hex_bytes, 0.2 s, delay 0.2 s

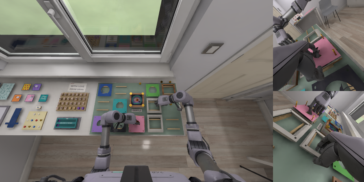R 206 782 174, 0 100 0, -100 0 0, 25, tips 15 27 124, 22 66 125, 5 67 125, -11 40 66, -27 38 60. L -41 782 32, 0 100 -6, -100 0 0, 17, tips 16 -24 108, 23 -67 109, 5 -44 66, -12 -42 58, -28 -39 53. Base. Head 0 69. Camera 814, 0 93 36, 100 0 0

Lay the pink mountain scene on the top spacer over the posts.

800800800800800800BE2800800800800800800800800800800800800800800800807800809800800800FB2800800800800800800800800800800800800800800800800800800800800
